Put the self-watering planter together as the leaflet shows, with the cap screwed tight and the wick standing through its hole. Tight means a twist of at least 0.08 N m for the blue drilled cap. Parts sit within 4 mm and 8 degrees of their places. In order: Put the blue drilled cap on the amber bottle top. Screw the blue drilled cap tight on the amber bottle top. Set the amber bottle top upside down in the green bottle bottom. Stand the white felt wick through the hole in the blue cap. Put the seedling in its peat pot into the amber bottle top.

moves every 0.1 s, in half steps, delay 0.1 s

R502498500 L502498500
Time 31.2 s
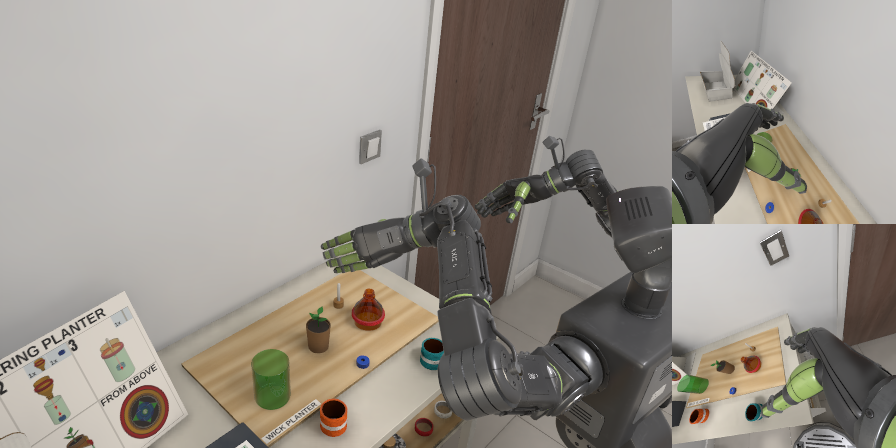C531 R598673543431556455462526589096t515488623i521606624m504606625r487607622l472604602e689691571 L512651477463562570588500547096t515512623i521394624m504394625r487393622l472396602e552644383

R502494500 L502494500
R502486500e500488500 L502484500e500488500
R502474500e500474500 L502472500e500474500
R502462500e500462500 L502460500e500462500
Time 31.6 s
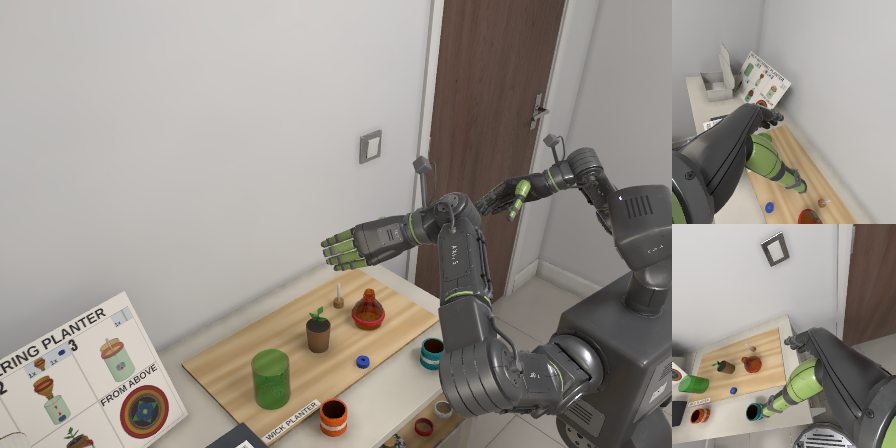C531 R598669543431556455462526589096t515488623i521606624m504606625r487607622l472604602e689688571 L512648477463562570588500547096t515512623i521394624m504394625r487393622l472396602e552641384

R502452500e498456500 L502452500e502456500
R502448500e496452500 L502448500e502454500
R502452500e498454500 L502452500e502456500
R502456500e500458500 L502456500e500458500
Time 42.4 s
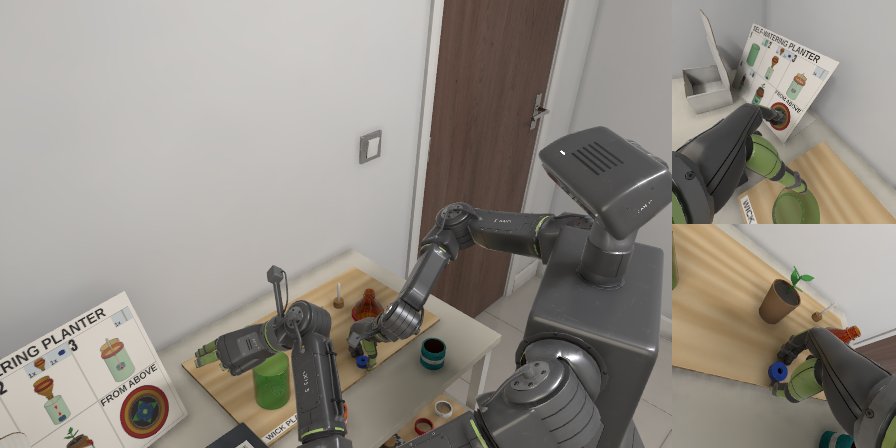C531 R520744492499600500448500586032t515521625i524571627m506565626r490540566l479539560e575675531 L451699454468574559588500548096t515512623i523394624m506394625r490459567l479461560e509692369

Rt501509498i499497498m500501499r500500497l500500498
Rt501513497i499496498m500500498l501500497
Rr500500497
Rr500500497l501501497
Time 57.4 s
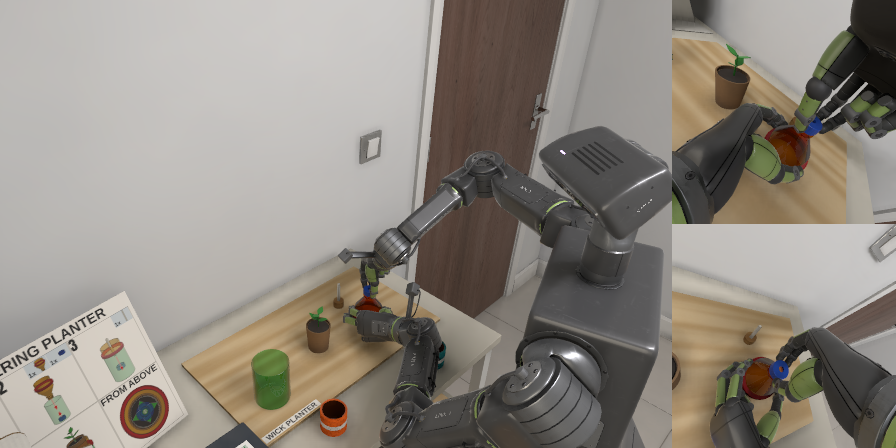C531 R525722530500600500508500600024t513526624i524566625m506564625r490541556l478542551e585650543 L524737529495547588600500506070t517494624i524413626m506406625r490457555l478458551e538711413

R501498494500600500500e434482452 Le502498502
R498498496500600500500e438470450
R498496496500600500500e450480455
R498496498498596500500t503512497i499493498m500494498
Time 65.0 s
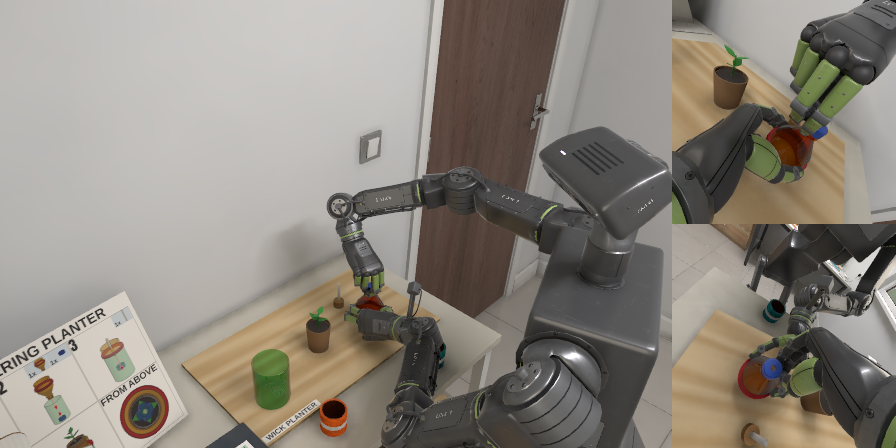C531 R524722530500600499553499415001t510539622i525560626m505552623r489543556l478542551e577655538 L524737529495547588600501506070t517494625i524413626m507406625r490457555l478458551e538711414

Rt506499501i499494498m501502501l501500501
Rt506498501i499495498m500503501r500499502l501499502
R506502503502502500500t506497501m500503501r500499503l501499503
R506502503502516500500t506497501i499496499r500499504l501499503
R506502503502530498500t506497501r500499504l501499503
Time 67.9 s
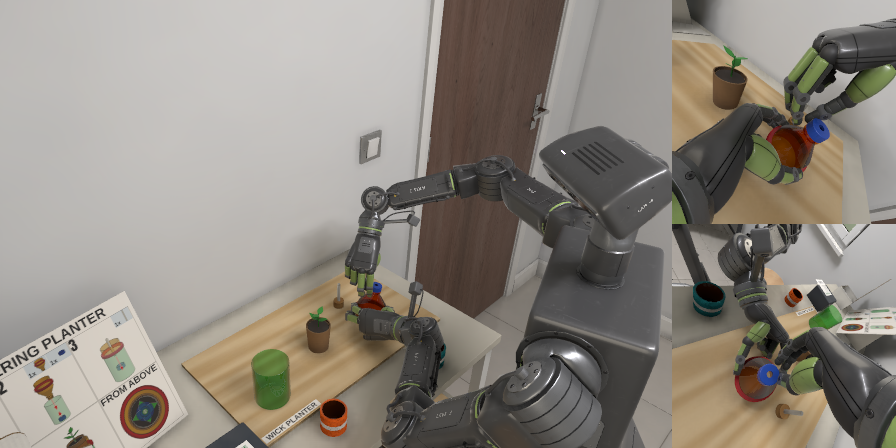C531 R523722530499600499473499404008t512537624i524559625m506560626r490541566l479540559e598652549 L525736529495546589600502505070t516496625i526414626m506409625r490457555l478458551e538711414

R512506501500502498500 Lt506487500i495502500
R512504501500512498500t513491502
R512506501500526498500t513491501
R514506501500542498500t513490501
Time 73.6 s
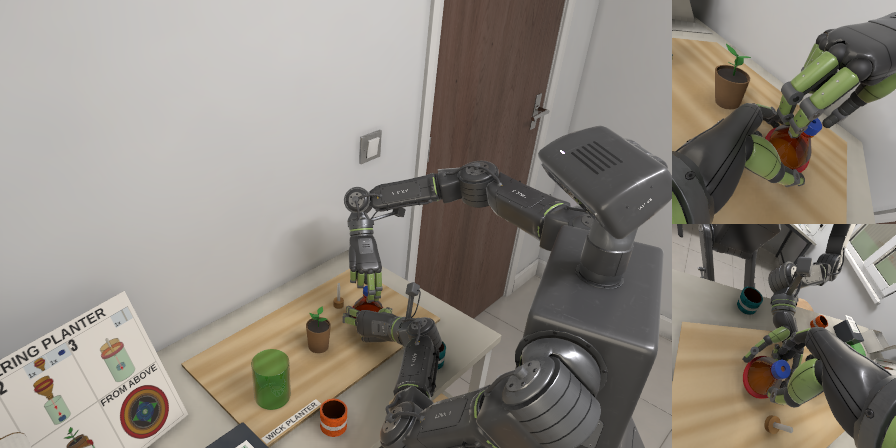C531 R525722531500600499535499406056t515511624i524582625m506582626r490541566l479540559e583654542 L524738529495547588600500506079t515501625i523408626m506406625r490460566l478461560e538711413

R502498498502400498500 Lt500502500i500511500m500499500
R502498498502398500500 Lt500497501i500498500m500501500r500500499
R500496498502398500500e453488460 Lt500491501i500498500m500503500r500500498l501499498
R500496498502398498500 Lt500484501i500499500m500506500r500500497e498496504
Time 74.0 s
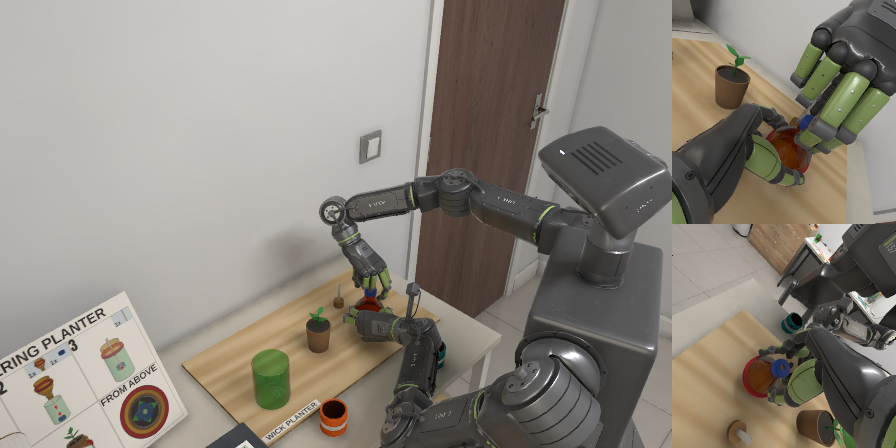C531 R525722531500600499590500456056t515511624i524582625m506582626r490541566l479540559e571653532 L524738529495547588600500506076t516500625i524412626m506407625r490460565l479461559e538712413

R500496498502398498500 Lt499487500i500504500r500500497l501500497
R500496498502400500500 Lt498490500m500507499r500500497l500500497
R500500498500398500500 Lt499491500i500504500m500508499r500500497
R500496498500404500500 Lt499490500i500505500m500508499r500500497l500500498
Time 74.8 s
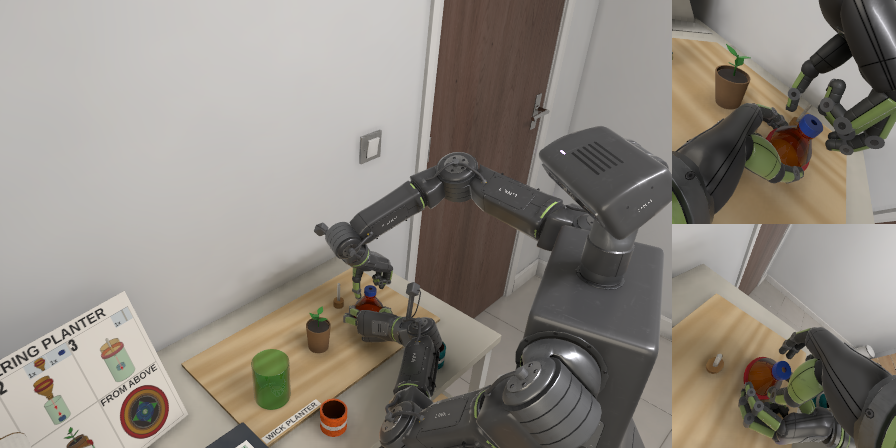C531 R524722531500600500572500569056t515511624i524582625m506582626r490541566l479540559e572643533 L524737529495547588600500506070t517495625i524414625m506408625r491459559l479459553e538711414

hold
R502498496t500505500i500494500m500494500 Lr499499499l500499498
R504498496t500511500i500488500m500488500
R506496497t500511500i500488500m500488500
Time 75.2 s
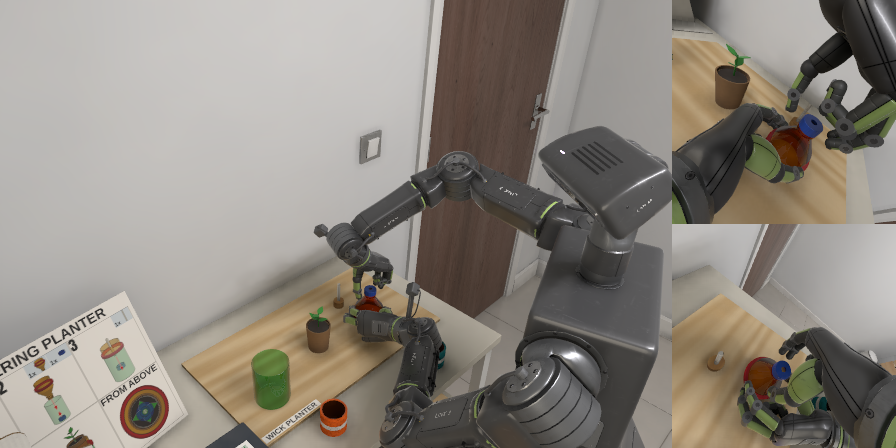C531 R525722531500600500572500569046t515515624i524577626m506577626r490541566l479540559e572643533 L524737529495547588600500506069t517495625i524414625m506408625r490458557l478458551e538711414

R506496499t500511500i500487500m500487500 Lr500499499
Rt500510500i500487500m500487500
Rt500510500i500494500m500494500
Rt500500499m500498499
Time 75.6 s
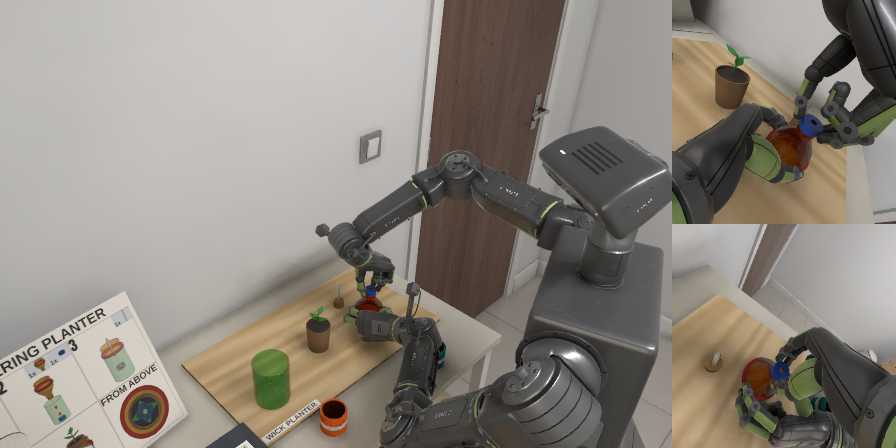C531 R525722531500600500572500569026t515524625i524564626m506565627r490541566l479540559e572643533 L524737529495547588600500506069t517495625i524414625m506408625r490458556l478458551e538711414

R500498496t500507498i499497498m500496497r500500499l500500499
Rt501513496i498493497m500492496r500500497l500500497
Rt501518495i498491497m500491496
Rr500500497
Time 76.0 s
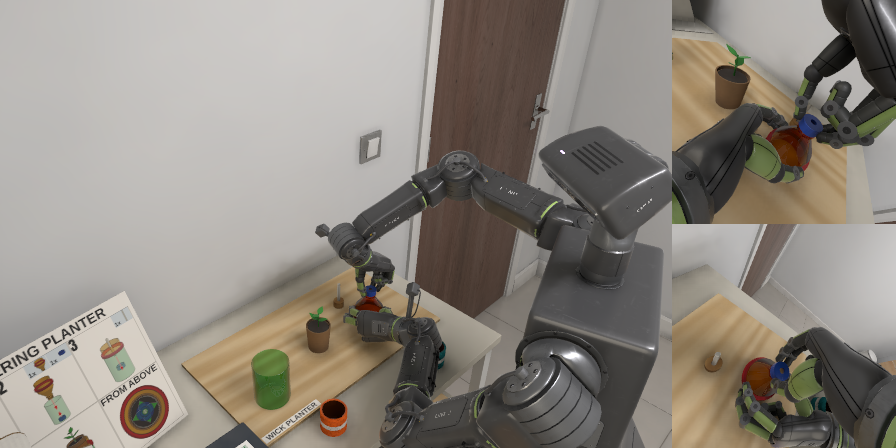C531 R525722531500600500572500569024t516525624i524564625m507565625r490541564l479540557e572643533 L524737529495547588600500506069t517495625i524414625m506408625r490458556l478458551e538711414

Rm499491497r500500497l501501498
Rl501501498
R500496498500502500500r500500497l501501498
R500496498500512500500l500500498
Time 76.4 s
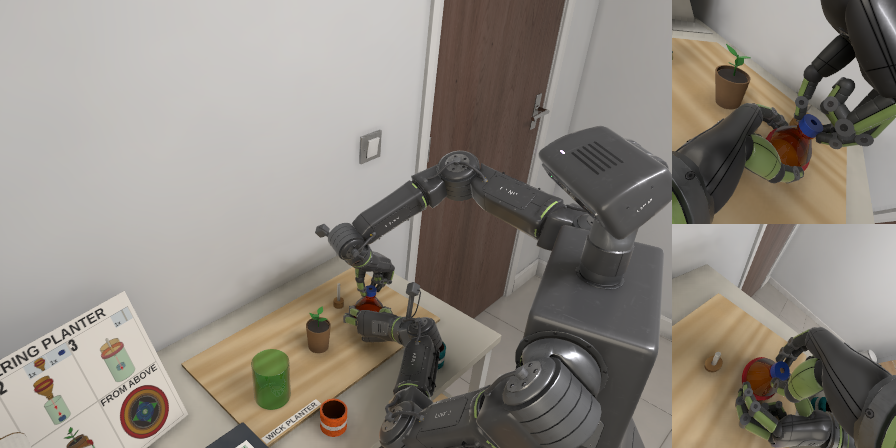C531 R525722531501600500573500569024t516525624i524564625m506565625r490541561l479541555e572643533 L524737529495547588600500506069t517495625i524414625m506408625r490458556l478458551e538711414

R500496496500524500500r500501497l500500498
R502496496500540502500
R502498496500550502500r500501497l500501498
R500498498500546500500
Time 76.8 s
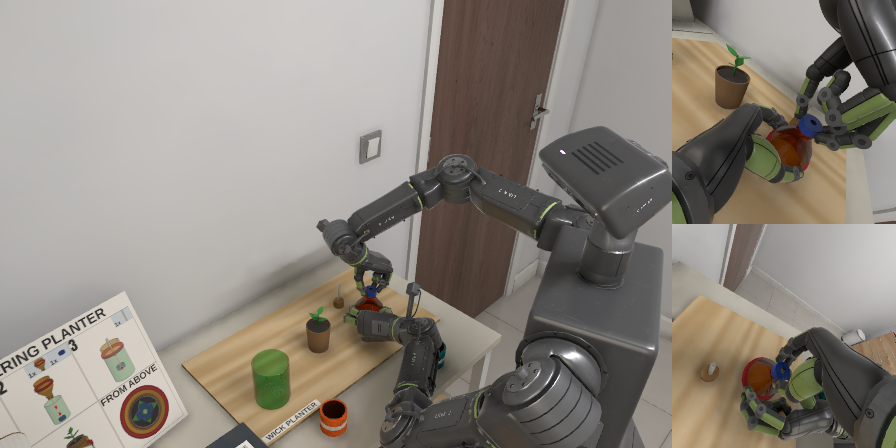C531 R525722531500600500588500547023t511526624i524563625m506565626r490541558l479541553e571645532 L524737529495547588600500506069t517495625i524414625m506408625r490458556l478458551e538711413

R500498496500534500500t507516496m500489496r500501498
R502498496500518500500
R502498496t511516496r500501499l500500499
hold
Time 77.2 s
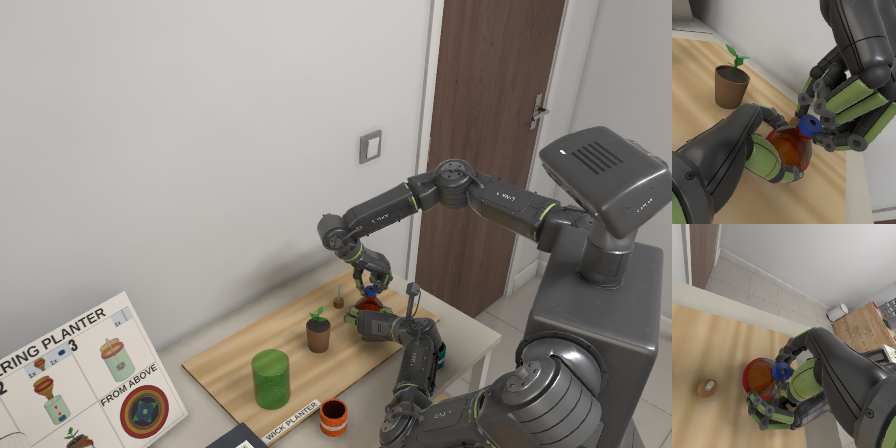C531 R526722531500600500595500533023t509526623i524562625m507566626r490543556l478542551e570647531 L524737529495547588600500505069t517495625i524414625m506408626r490458556l478458551e538711413

Rt512516496
R500498496500502500500
R500498496500510500500t513517496m499488495
R500498496500520500500
R500498498500524502500t514517496
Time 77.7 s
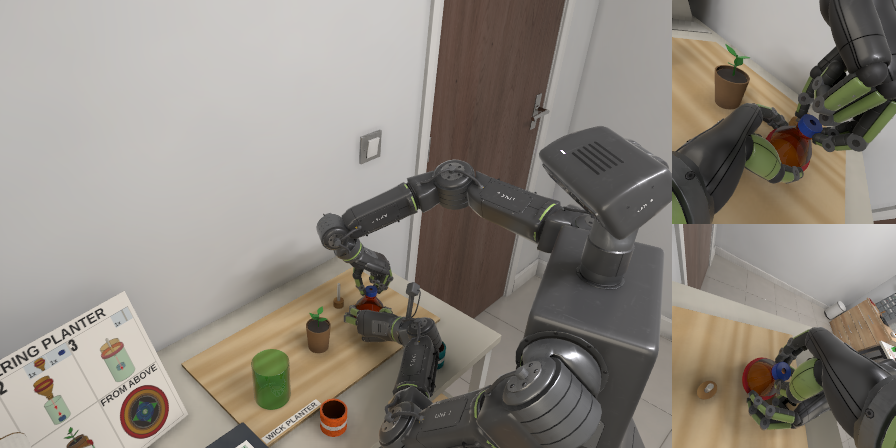C531 R525722531501600500597499526022t515526624i524561625m507566626r490543556l478541551e570648531 L524737529496547588600500505069t517495625i524414625m506408626r490458556l478458551e537711413

R502500496500522502500
R502500496500514500500t503514496i499496499m498487495
Rt499512496
Rt495509498
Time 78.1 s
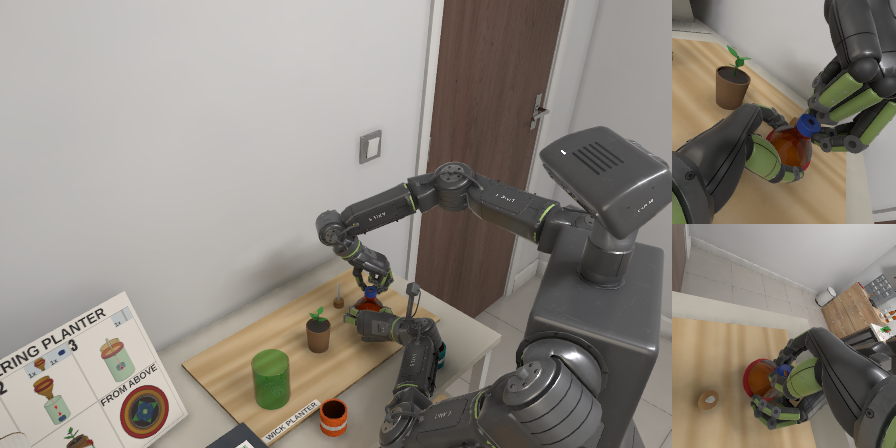C531 R526722532501600500599499515014t522531623i523557624m506564625r490543556l478541551e570649531 L524737528495547588600500506069t517495625i524414625m506408626r490458556l478458551e537711413

Ri500499500
Rt497507498m500491497
Rt499503499m500497499
Rt501499500i500501500m500501500
Rt501497500i500504500m500503500
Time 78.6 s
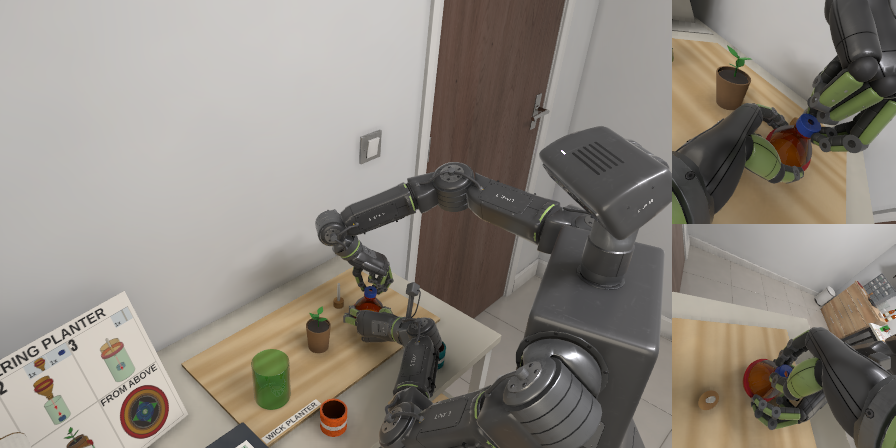C531 R526722531501600500599499515016t522530623i523557624m505565625r490543556l478541551e569649531 L524737528495547588600500506069t517495625i524414625m506408626r490458556l478458551e538711413

Rt500496500i500506500m500505500
Rt496481501i501520501m500518500r500500503l500499504
Rt493477501i501526501r500499503l500499503
Rt493484500i500522500m501510499r500498507l501498506
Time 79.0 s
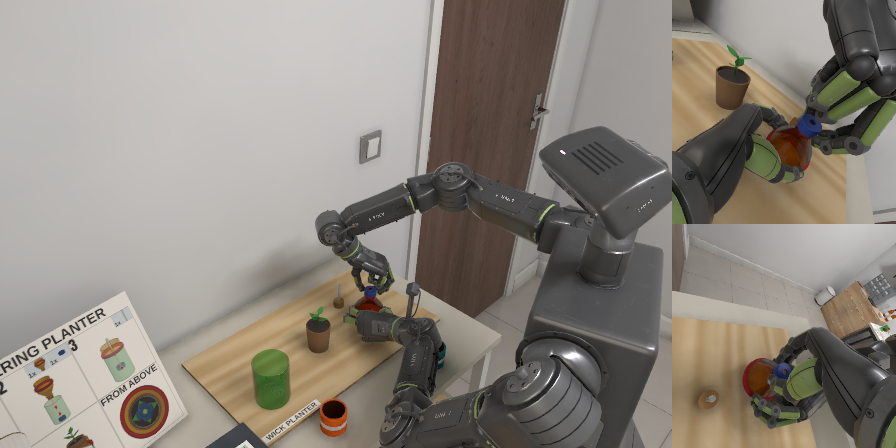C531 R525722531500600500599500515040t521519624i523571625m505577626r490542557l478541553e569649531 L524737529495547588600500506069t517495625i524414625m506408625r490458556l478458551e538711414

Rt496497500i500507500m501502500r500499503l500500503
Ri500498500l500500503
Rr500500502l500500502
Rr500500503
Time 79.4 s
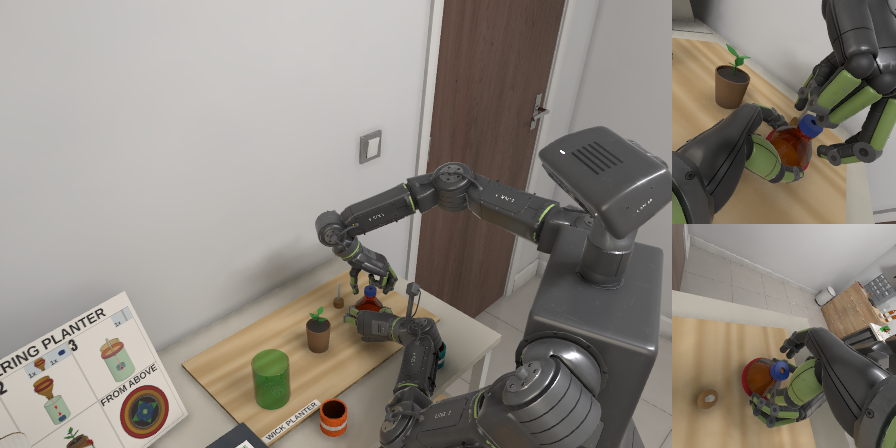C531 R526722531500600500599500516057t516510624i524583625m506583626r490541561l478540557e570649531 L524737529495547588600500506069t517495625i524414625m506408625r490458556l478458551e538711414

Rr500500502
Rr500500502l501500501
hold
Rt500506500i500494500m500494500r500499502l501499501
Rt500512500i500488500m500488500
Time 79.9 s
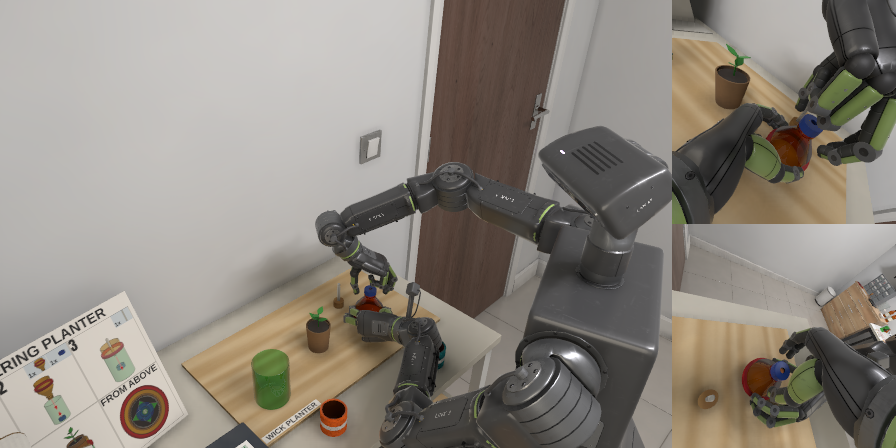C531 R526722531500600500599500516054t516512624i524581625m506581626r490541565l479539559e570649531 L524737529495547588600500506069t517495625i524414625m506408625r490458556l478458551e538711414

Rt499512500i500488500m500487500
Rt499511500i500488500m500487500
Rt500510500i500489500m500487500
Rt500510500i500490500m500494499
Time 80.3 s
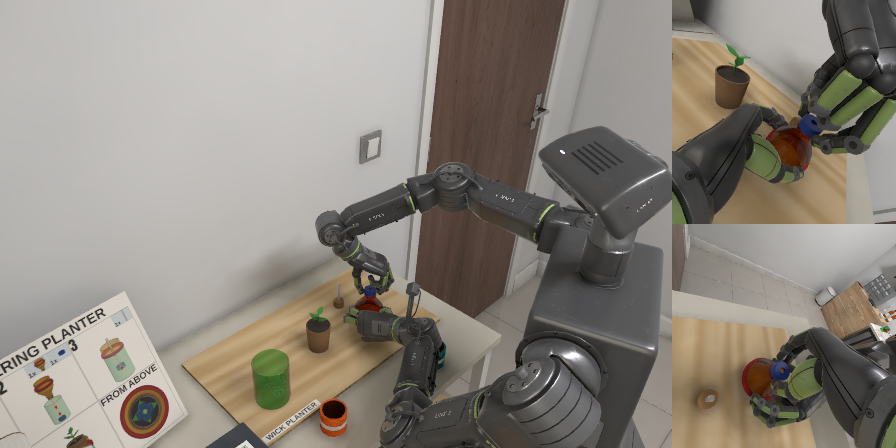C531 R526722531500600500599500516026t515524625i524566625m506566626r490540566l479539559e570649531 L524737529495547588600500506069t517495625i524414625m506408625r490458556l478458551e538711414

Rt500498499i500498500m500499499
Rt501508498i499499499m500495498r500500499
Rt501515496i499496498m499492497r500500497l500500498
Rl501500497
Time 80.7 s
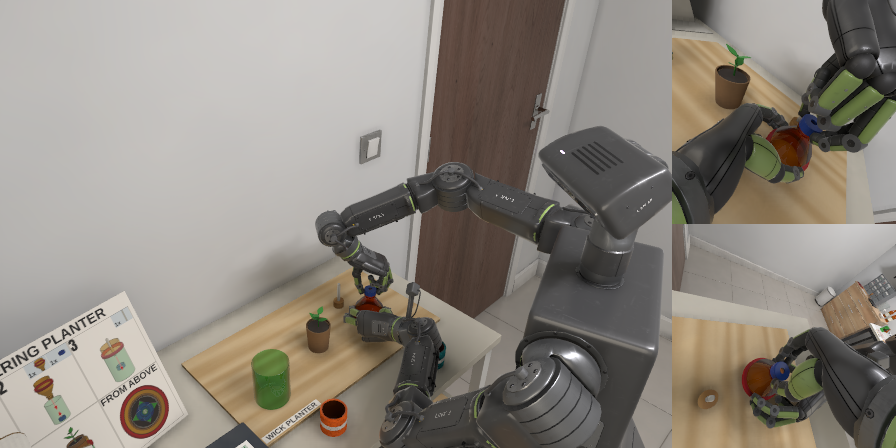C531 R526722531500600500599500516025t515525625i524564625m506565626r490540565l479539559e570649531 L524737529495547588600500506069t517495625i524414625m506408625r490458556l478458551e538711414

R500496496r500500497
Ri499495498r500500497l501501497
Rm500492497
Rr500500497l500500498
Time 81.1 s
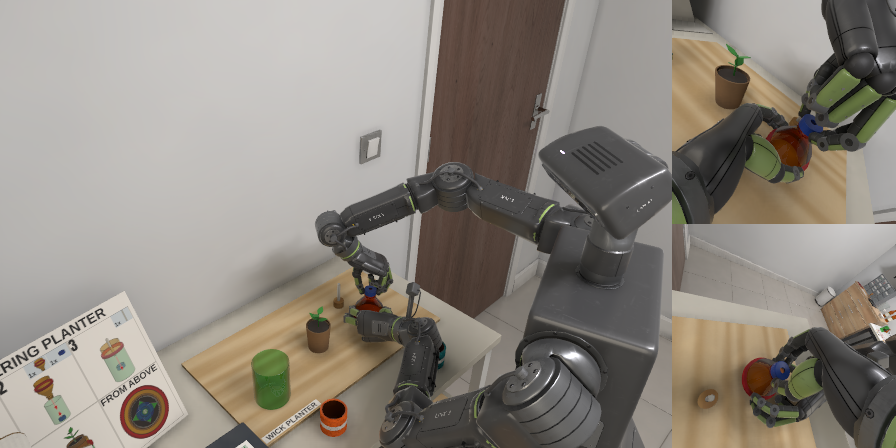C531 R525722531500600500599500516024t515525625i524564625m506565626r491540561l480540555e569649531 L524737529495547588600500506069t517495625i524414625m506408625r490458556l478458551e538711414

Rr500500497l500500498
hold
Rt501514496i499494499r499501498l500501498
Lt498492500i499503500m501506500
Rt501515496m500491497r499501498 Lt499497500i500501500m500502500
Rr500501499l500501499 Lt500501500i500499500m500499500
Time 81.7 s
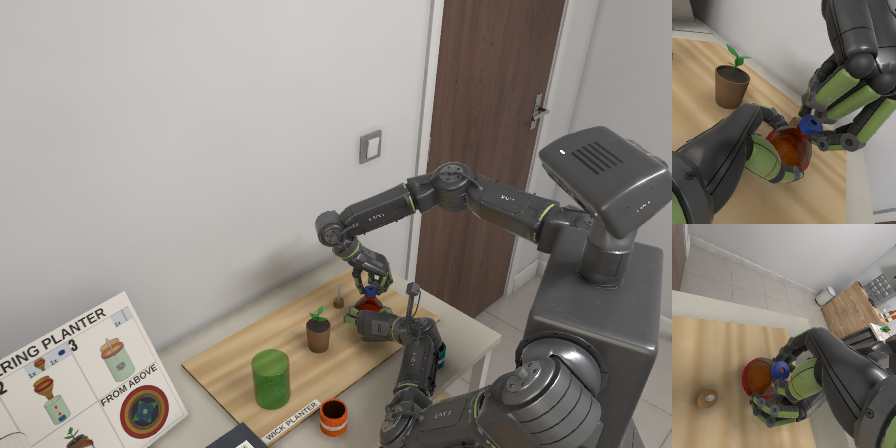C531 R525722531500600500599500516024t515526624i524564625m506565626r490541557l479541552e569649531 L524737529495547588600500506071t518496625i524413625m506407625r490458556l478458551e538711414

Ri499493498 Lt500503500i500497500m500497500
Rm500491496r500502499l500501499 Lt500505500i500495500m500495500
Lt498509500i500489500m500493500r500500503l500501504
Lt497509499i500491500m500497500r500501504l500501503
Lt497505500r500502507l501502506
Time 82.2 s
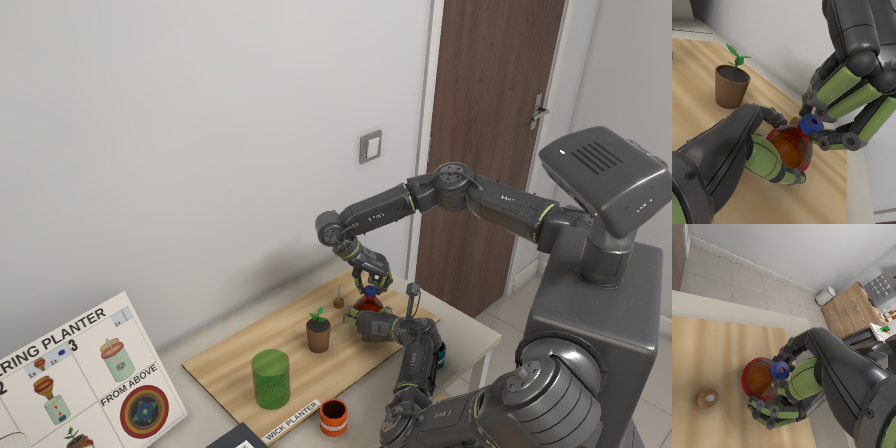C531 R525722531500600500599500516024t515526624i524564625m506565626r490543556l478542551e569649531 L524738529495547588600500506088t516505625i524403626m507401626r490458559l478459553e538711414

L500496496t499505499i500494500m500496500r500501504l500500503
Rt501516496 L501490486r500500504l500500503e486496495
Rt501517496m500491497 L502484474r500500502l500500502e480496482
Ri499492498 L502474456r500500502e475502466
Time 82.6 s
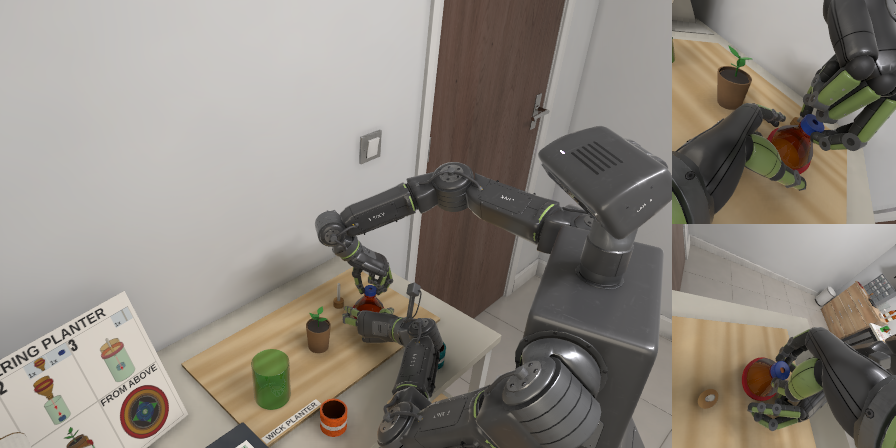C531 R525722531500600500599500516024t515526624i524564625m506565626r490543556l478542551e569649531 L524736526494547588600500506096t515509624i524398626m507397626r490459564l478460557e536711412

R502496498t501517495m500490496 L503466444500500496500t500499501r500500502e474506453
R502486498 L501462440503498488500i500499500r500500502l500500501e474506449
R502474496500500502500 L497458444506498482500r500501501e476504450
R502462496495498506500e511472509 L491458445508496475500e478502450
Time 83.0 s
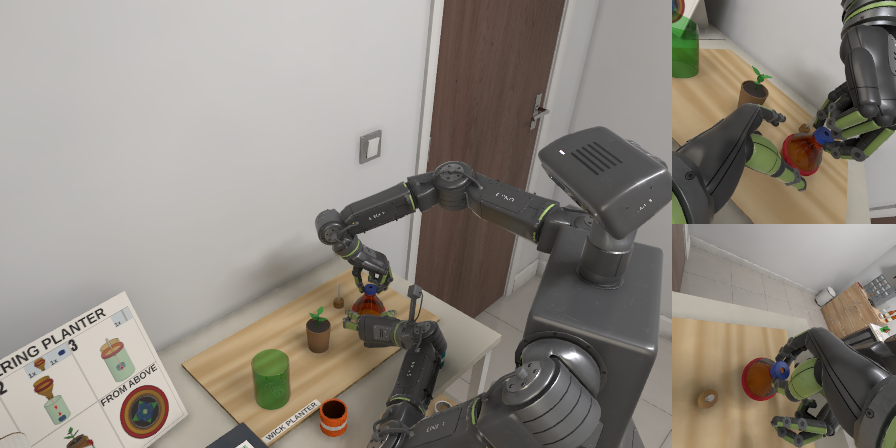C531 R525720531500600500599500516024t515526624i524564625m507565626r490543556l478542551e570647532 L524729514497546589599492507096t515509624i524398626m507397626r490459566l478460559e530712401

R504454496491496511500 L487460449511494467500l501501501e480500452
R505452492484494519500 L485462448511494465500
R505456486480492524500 L483464448511496465500
R506460480480490526500 L483466448511496465500e501510448
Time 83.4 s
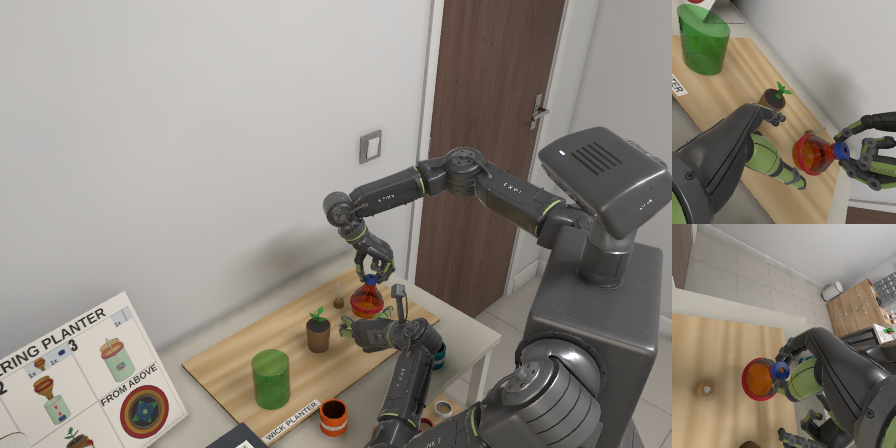C531 R526710529487599489597515519024t515526624i524564625m507565626r490543556l478542551e578640538 L521721503505539592594466509095t516508624i524398625m507397626r490460566l479461560e526712390

R506464476479490528500 L481466446511494465500t500501500e509512451
R507470470477490528500 L481468444509494465500
R507474468477492528500 L479468446509496465500
R505476466477492528500 L479470448511496467500
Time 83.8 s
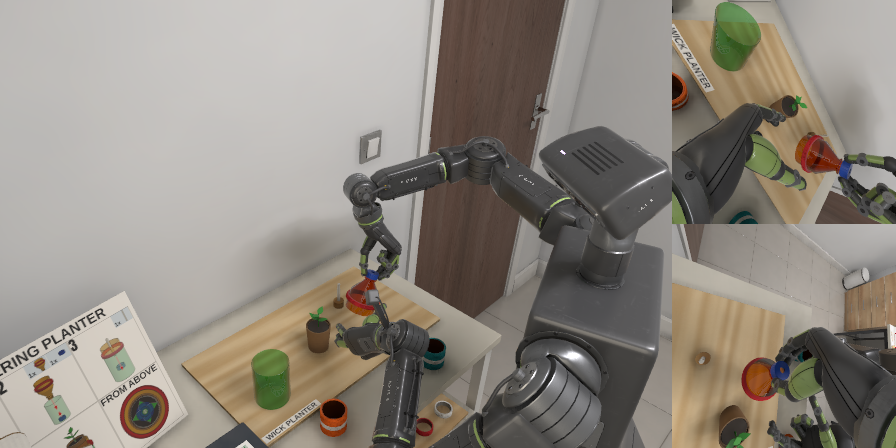C531 R526704523468591472590538522024t515526624i524564625m507565626r490543556l478542551e590638545 L517714492510530595581442510096t515509624i524398625m507397626r490460566l479461560e526713379

R503478464477490528500 L479472446511494465500e500500452
R505482462479490528500 L479472444511494465500e510504455
R506484460479490528500 L479470444511496465500e508500455
R506486460477490528500 L481470446511496465500e498490454
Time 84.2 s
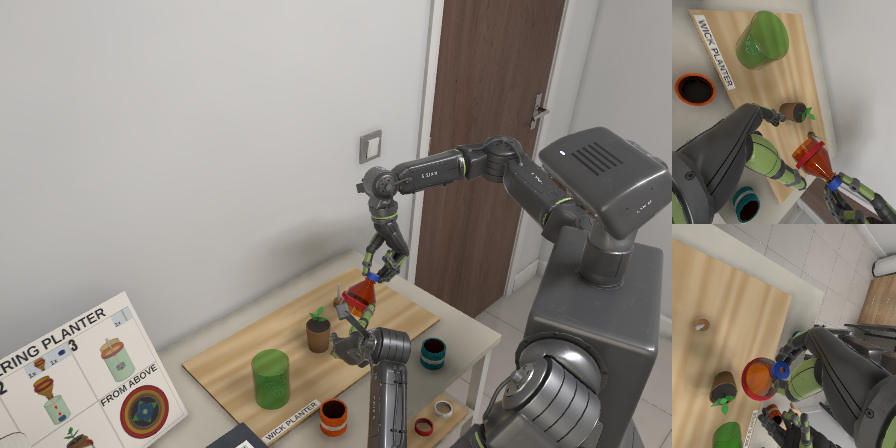C531 R526699514452576456578560520024t515526624i524564625m507565626r490543556l478542551e601640550 L512707481513519597562422507096t515509624i524398625m507397626r490460566l479461560e527713368

R506490460477490528500 L481472446509496465500
R504490460477492528500 L481472446509496465500
R504490460477492528500 L481472448511494465500
R506492458477490528500 L481470446511494465500
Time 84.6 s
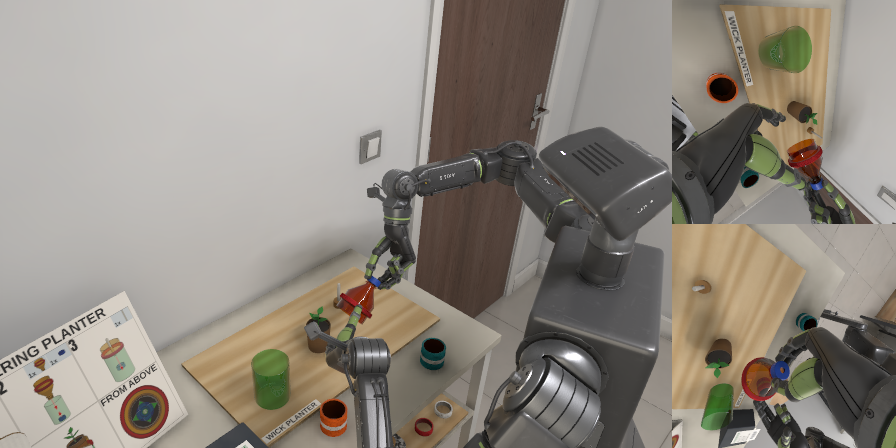C531 R526696505441556441562578513024t515526624i524564625m507565626r490543556l478542551e610645553 L508701469513508599539408503096t515509624i524398625m507397626r490460566l479461560e527710358

R506494458479490528500t502518495 L483470446511496467500
R504494458479490528500 L486472453509496467500
R502496458477490528500 L490472459509496469500
R502498458477490528500 L497478472508496477500
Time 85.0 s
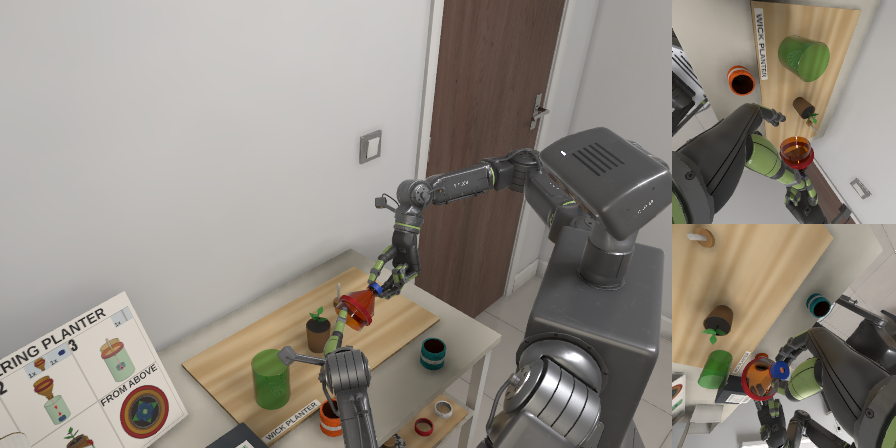C531 R526695496437532430543590503024t515526624i524564625m507565626r490543556l478542551e617650554 L504694459510498599514401497096t515509624i524398625m507397626r490460566l479461560e527707349

R504498458477490528500 L501484486505498484500
R504498458479490528500 L505492494503500492500
R503498462482492524500 L502496498
R503500470486494519500
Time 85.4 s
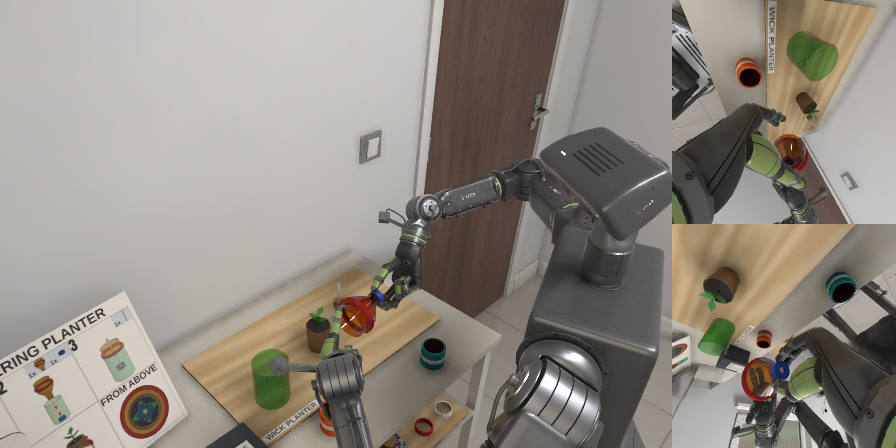C531 R527694487438508422524597491024t515526624i524564625m507565626r490543556l478542551e621656554 L504692457509495599507400495096t515509624i524398625m507397626r490460566l479461560e528707347

R502500482491496513500
R501498490495498508500e502502500
hold
hold
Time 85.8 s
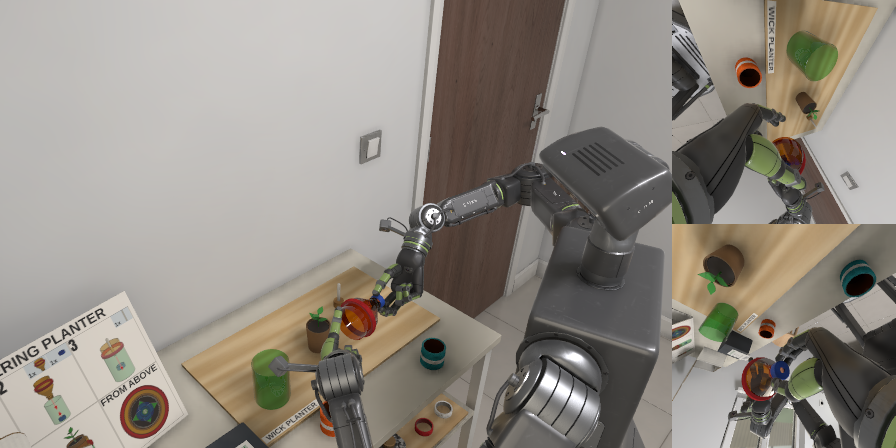C531 R526693485439501421518598487024t515526624i524564625m507565626r490543556l478542551e621658554 L504692457509495599507400495096t515509624i524398625m507397626r490460566l479461560e528707347

hold
hold
L508498503
L513498507
L521498516
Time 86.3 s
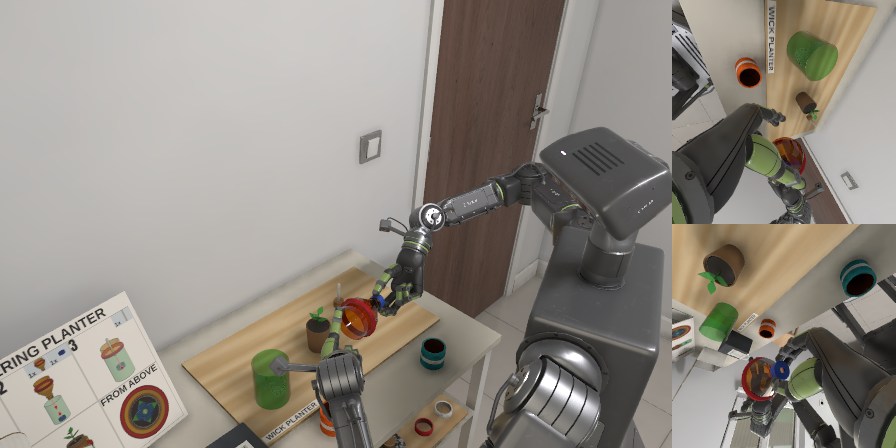C531 R526693485439501421518597487024t515526624i524564625m507565626r490543556l478542551e621658554 L505692458509495599507400494096t515509624i524398625m507397626r490460566l479461560e528707348

L526498522498500500500
L528498527
L526498526t500494500i500505500m500505500
L520498522t500488500i500511500m500511500
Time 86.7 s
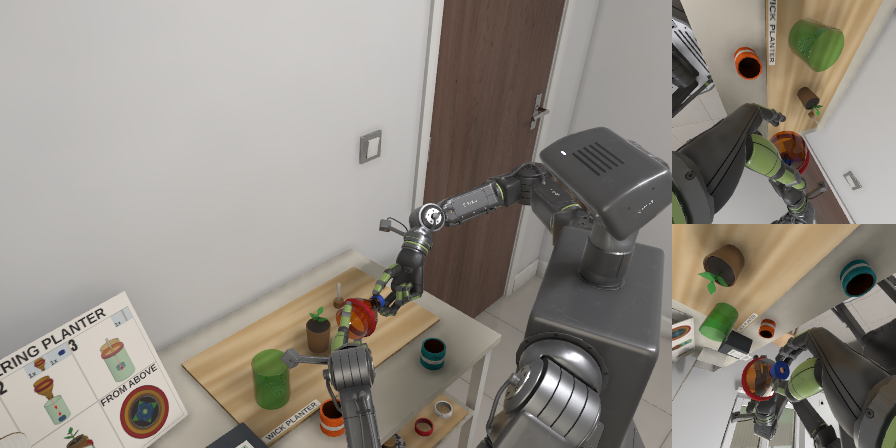C531 R527693485439501421518597487024t515526624i524564625m507565626r490543556l478542551e621658554 L510692463509496600507400495096t515509624i524398625m507397626r490460566l479461560e527709354

L513498513t499489500i500511500m500511500
L508498505t499490500i500510500m500511500
Lt500489500i500511500m500512500
Lt500494500i500509500m500511500
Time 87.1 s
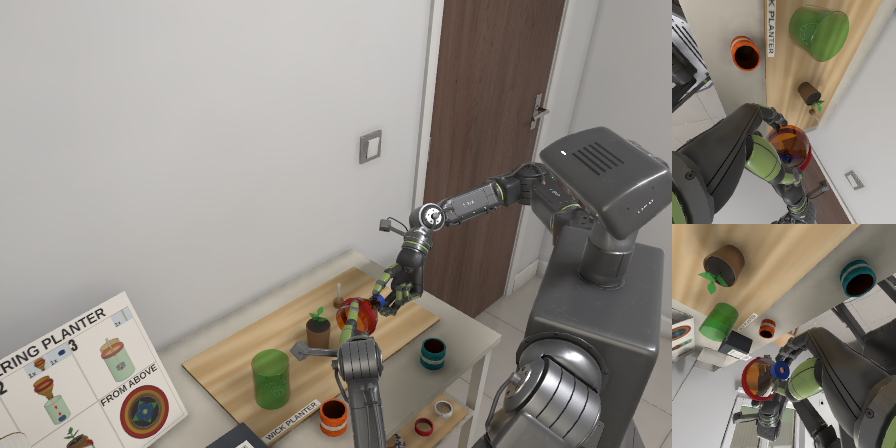C531 R527693485439501421518597487024t515526624i524564625m507565626r490543556l478542551e621658554 L512693466509496600507400496070t515495625i524412626m507409626r490460566l479461560e527710356

Lt500496500i500499500m499500500
Rt503517495i498492497m499491497 Lt501491500i499499500m499501499r500499498l500500498
Lt501486500i499501500m499503499r500500497
Rt502513497i499494498m499493498 Lt501489500i499505500r500500497l501500497
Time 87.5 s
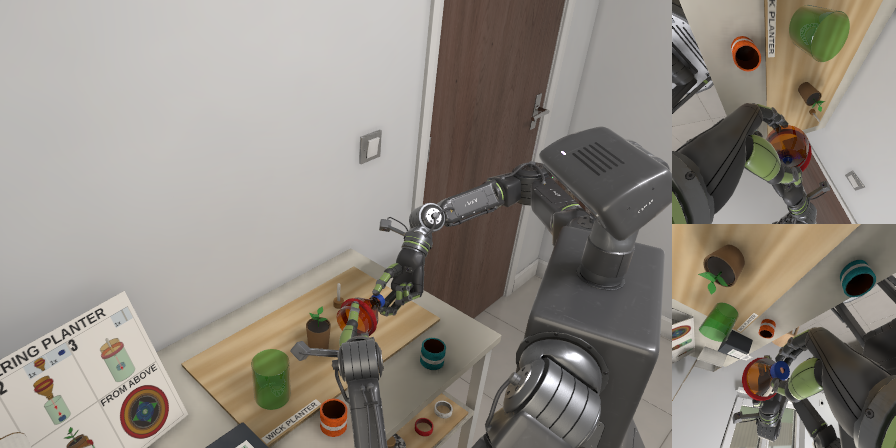C531 R527693485439501421518597487024t515525624i524563625m507564625r490543556l478542551e621658554 L512692466509496600507400496068t515493624i524411626m507409625r490460565l479461559e527710356

Rt500505499i500498499m500498499 Lt500490500i500507500m500508500r500500497
Rt500499500i500501500m501501500 Lr500500497l501499497
Rt500497500i500503500m501504500 Lr500500497
Rt500496500i500505501m500505500 Lr500500497l500500498
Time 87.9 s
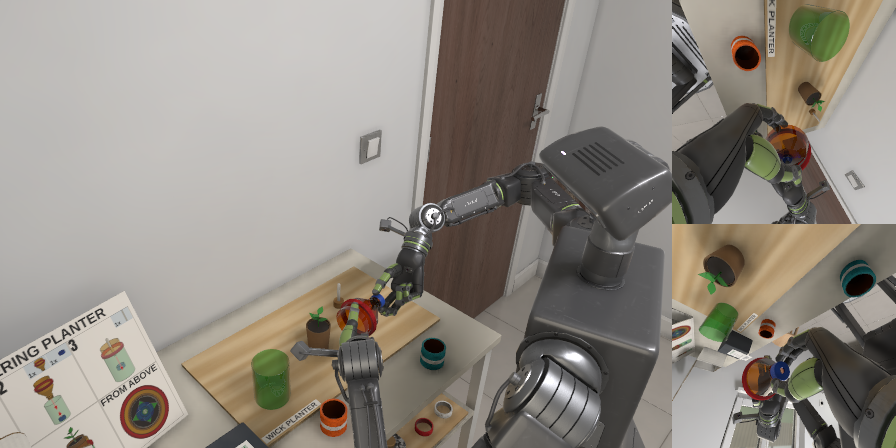C531 R527693485439501421518597487027t515523624i524564625m507565626r490543556l478542551e621658554 L512692466509496600507400496066t515492625i524412626m507410625r490460561l479460555e527710356

Rt500489500i500515501m500514500r500500503l500500503 Lt500489499r500500497l500500498
Ri500512500m500511500r500499504l500499503
Rt500496500m500507500r500498507l501498506
Rl500499503 Lr499499498l500499498
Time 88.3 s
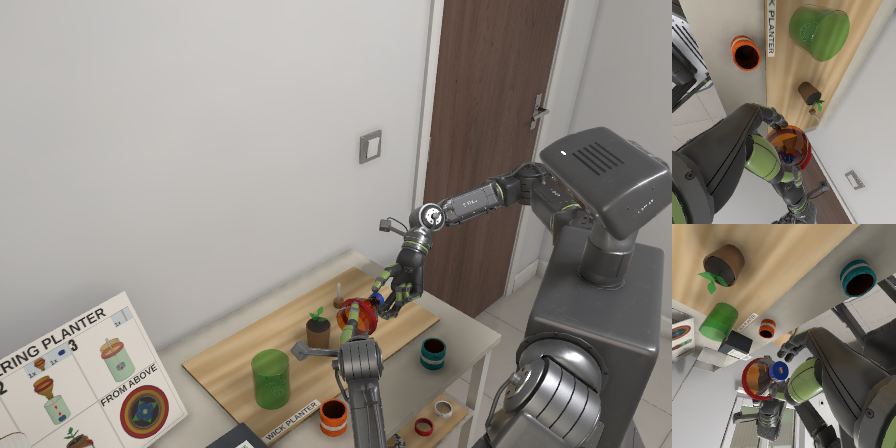C531 R527693485439501421518597487049t515514624i524578625m507578626r490542559l478541554e621658554 L512692466509496600507400495066t515492624i524412626m507410626r491460558l479460553e527710356

Rm499500500r500501503l500500503
R502498500r500500502l500500502
R508498505r500500502 Lr500498499l500499499
R513498513
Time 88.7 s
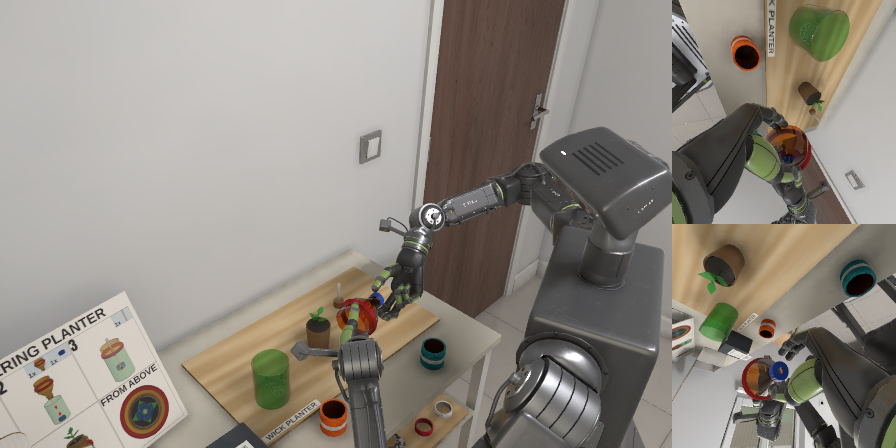C531 R527693485439501421518597487048t515515624i524578625m506578626r490541564l478540558e622658554 L512692466509496600507400495066t515492624i524412626m507410626r490459557l479459551e527710356

R518498524502498500500r500499501l501500501
R517498534506494501500r500499501 L500498498500500502500
R506500541514490499500l500499501 L496498498495502506500
R492504541522484500500l500499501 L488496499491504509500
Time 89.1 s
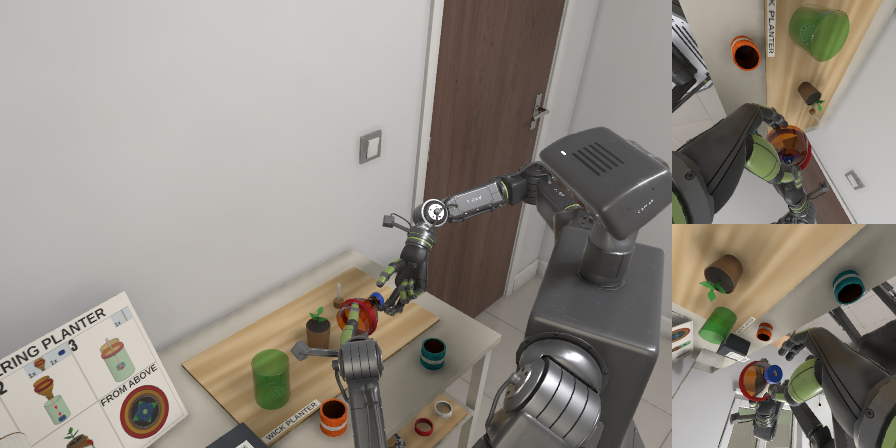C531 R530694491441504419518598491048t515515624i524578625m506578626r490540566l479540559e626657554 L512693466509497600508400496066t515492624i524412626m507410626r490458556l478458551e527709356

R483506537528480501500 L478494498486504517500
R479506536530480501500 L470494497482506522500
R479504536532480501500 L466492497480508526500
R481504536532480501500 L464490497480508526500
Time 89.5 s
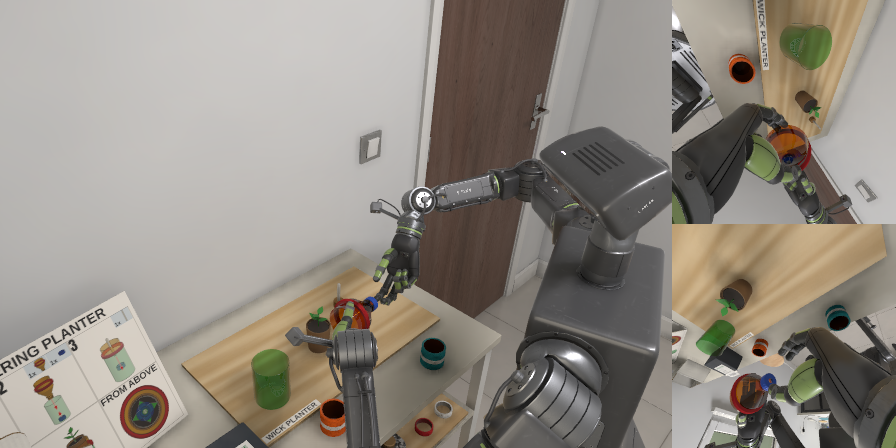C531 R527696500453521414518597514048t515515624i524578625m506578626r490540566l479539560e618655554 L507692466513510599522403507066t515492624i524412626m507410626r490458556l478458551e519704359

R481504536532480501500 L466490497477508528500
R481506536530480501500 L466492499477508528500
R479506536530480501500 L466492499477508528500
R481506534532480499500e459480492 L466492499478508526500
